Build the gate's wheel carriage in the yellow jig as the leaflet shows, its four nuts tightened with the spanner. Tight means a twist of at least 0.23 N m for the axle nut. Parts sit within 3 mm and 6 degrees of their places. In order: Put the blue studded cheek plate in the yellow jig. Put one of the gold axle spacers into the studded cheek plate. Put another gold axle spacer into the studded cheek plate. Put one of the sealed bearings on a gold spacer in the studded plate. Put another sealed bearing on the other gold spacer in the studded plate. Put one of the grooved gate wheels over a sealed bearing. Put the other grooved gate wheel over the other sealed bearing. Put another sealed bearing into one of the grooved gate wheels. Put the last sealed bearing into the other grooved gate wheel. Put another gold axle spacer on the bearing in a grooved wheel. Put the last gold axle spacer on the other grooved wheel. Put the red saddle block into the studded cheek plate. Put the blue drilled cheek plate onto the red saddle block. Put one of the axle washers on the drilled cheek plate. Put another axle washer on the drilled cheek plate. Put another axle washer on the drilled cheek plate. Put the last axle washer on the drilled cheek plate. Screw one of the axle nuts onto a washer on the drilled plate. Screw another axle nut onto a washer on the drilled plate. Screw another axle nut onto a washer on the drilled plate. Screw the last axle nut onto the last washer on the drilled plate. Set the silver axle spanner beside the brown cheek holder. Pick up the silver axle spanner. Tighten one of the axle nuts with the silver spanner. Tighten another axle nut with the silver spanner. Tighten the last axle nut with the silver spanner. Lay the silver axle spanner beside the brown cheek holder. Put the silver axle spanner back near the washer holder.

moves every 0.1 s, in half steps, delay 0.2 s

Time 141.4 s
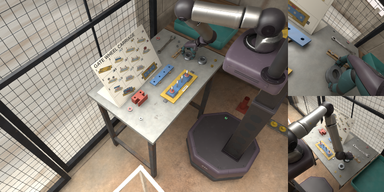C554 R560765523500600500424500565047t515516624i524577625m506579625r490540564l479539558e539646475

R500484498r500500497l500500498e495490491
R499464494i498484497r500501497l500500498e495472483
R495448483
R484438461r500501497l500501498
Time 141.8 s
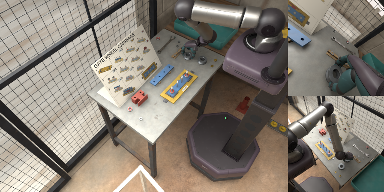C554 R560764523500600500424500566046t515517624i524578625m506579626r490540560l479540555e539646475

R474436439
R464444415e482434414
R456454399m500484495r500501499l500501499
R454464389
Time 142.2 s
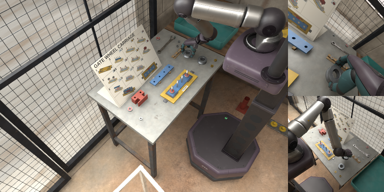C554 R558755517499600500424500566046t515517624i524578625m506579626r490541557l478541552e537636468

R453466386
R453468386r499502499e505446379
R453468386
R451468386
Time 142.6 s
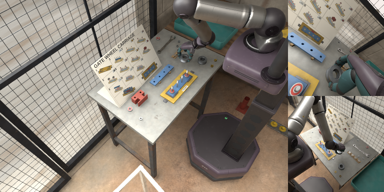C554 R550748499500600500424500566046t515517624i524578625m506579626r490542556l478542551e535626450

R451468386
R453468384
R453468384
R453468384e564452377
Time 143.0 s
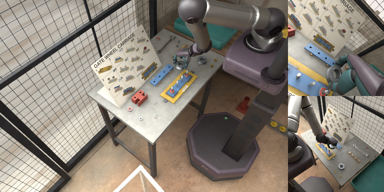C554 R541743480500600500425500566046t515517624i524577625m506579626r490543556l478542551e538616429

R452472388e567462380
R456484399e563480391
R464500415e547500415
R476514441e529516440
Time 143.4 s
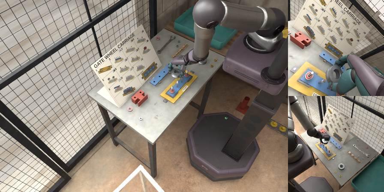C554 R532738460500600500424500566046t515517624i524577625m506579626r490543556l478542551e548607408

R486520463e513524462
R493514483e505518481
Re501510492
hold
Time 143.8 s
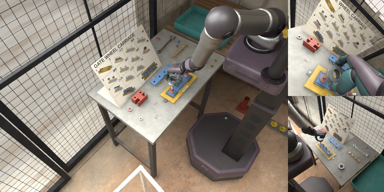C554 R527740448500600500425500566046t515517624i524577625m506579626r490543556l478542551e554609396

hold
hold
R502522500
R502548498
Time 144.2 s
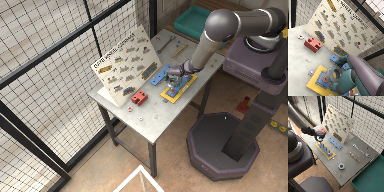C554 R526741447500600500424500566046t515517624i524577625m506579626r490543556l478542551e554610395

R502568498
R501572496
R502558498
R502542500
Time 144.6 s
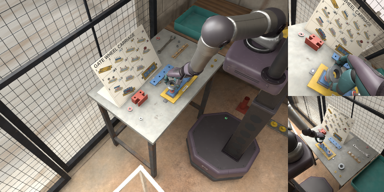C554 R526748447500600500424500565046t515517624i524577625m506579626r490543556l478542551e551617395

R502528500500500500500t504527494m500483495
R504522501
R502516498
hold
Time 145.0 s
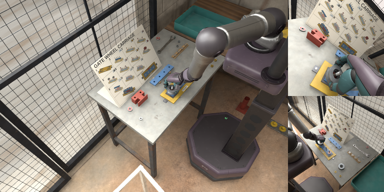C554 R526757447500600500424500566046t515517624i524577625m506579626r490543556l478542551e549626394

hold
R502500498500500500500
hold
hold
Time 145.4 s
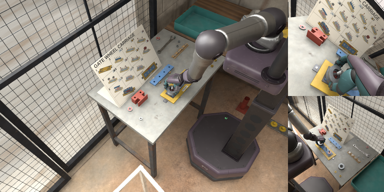C554 R526759447500600500425500566046t516517624i524577625m506579626r490543556l478542551e548628394

hold
R502498500
hold
hold
hold
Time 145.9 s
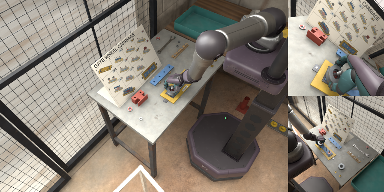C554 R526759447500600500425500566046t516517624i524577625m506579626r490543556l478542551e549628393

R502498500
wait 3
Rt502520496i498489498m500488496
Rt501506499i499497500m500496499
Rt500499500i500501500m500501500
Rt500497500i500503500m500504500
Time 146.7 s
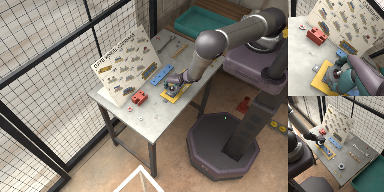C554 R526759447500600500424500566046t516517624i524577625m506579626r490543556l478542551e548628394

Rt500494500i500505500m500506500
Rt500486500i500514500m500514500r500499502l500500503
Rt500488500i500511500m500509500r500498506l501498505
Rt500494500i499506500m500505500r500499504l500499503
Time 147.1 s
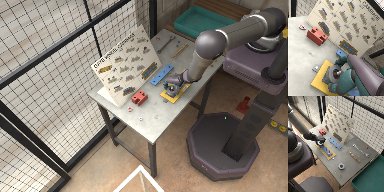C554 R526759446500600500424500566056t516512624i524582625m506584625r490543556l478542551e548628394

Rr500498506l501498505
Rm500499500r500499505
R502492500
R502466500l500500502
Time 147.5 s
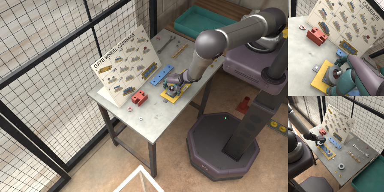C554 R526759447500600500425500566073t516503624i523591625m506591626r490541562l478539557e548628394

R502436498r500500501
R502416498
R502414498l501500500
R502440500
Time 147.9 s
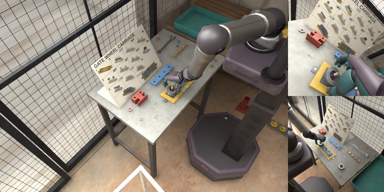C554 R526752446500600500425500566073t515503624i523591625m506590626r490540565l478539560e550623394

hold
hold
R504498501
hold
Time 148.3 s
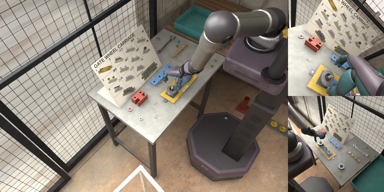C554 R526743446500600500425500566073t515503624i523591625m506590626r490540566l479539560e554611395

Rt500499500i500501500m500501500
R514500515
R532504538
R556510566e458518554
R574514588
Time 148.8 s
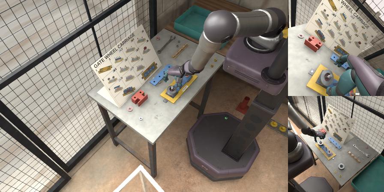C554 R527743447500600500424500566074t515502624i523591625m506591626r490540566l479539560e553611396

R587514598
R590514601
R592516601e444568604
R592516601e450576603
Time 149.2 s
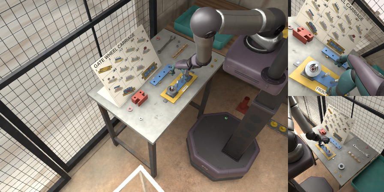C554 R539745462500600500424500566074t515502624i523591625m506591626r490540566l479539560e545615408

R592516601e457582608
R592516601e468588618
R592516601e477588622
R592516601e489590624
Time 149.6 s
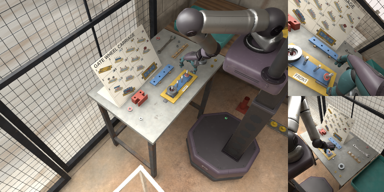C554 R555748480500600500424500566074t515502624i523591625m506591626r490540566l479539560e536628426

R592514603500500500500e501586626
R592514603e511584624
R587514596e521580613
R577512582e526570596
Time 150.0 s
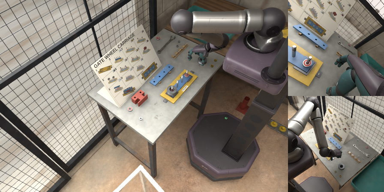C554 R570751498500600500424500566074t515502624i523591625m506591626r490540566l479539560e533643447

R557508558
R533504532
hold
R504500503
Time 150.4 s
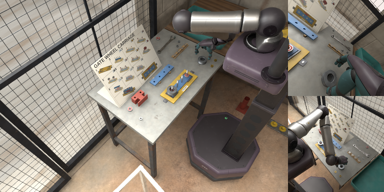C554 R582753511500600500424500565074t515502624i523591625m506591626r490540566l479539560e536655465

hold
hold
R500524500
R500548500
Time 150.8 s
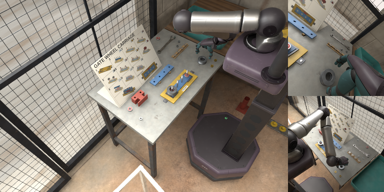C554 R583753512500600500424500565074t515502624i523591625m506591626r490540566l479539560e537657467

R500558500
R500550500
R500538498e506528499
R502526498t500507500i500494500m500494500
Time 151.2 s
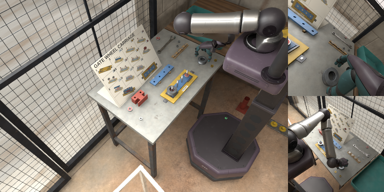C554 R582760512500600500424500565074t515502624i523591625m506591626r490540566l479539560e538660468

R502516498t500513500i500488500m500488500
R502508500t499513500i500488500m500488500
Rt499512500i500488500m500488500
Rt500498500i500488500m500488500
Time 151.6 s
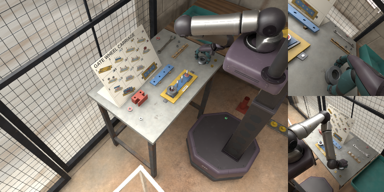C554 R582765512500600500424500566062t516508624i523585625m506586626r490540566l479539560e539664468

R502500500t501505500i500498500m500498499
Rt502519497i499495499m500495497r500500497l500500498
Rt502533493i499493498m500493496
Rt502530494i499490498m500489497r500500497l501500497
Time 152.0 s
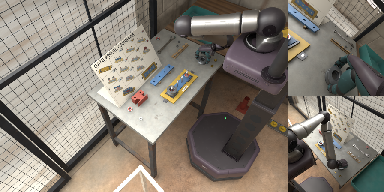C554 R582765512500600500424500566050t515511624i524576626m506576626r490540566l479539559e539664468

Rt502528494i499484497m499483496r500500497l501501497
hold
R502496500r500500497l500500498
R502492500r500501497l500500498
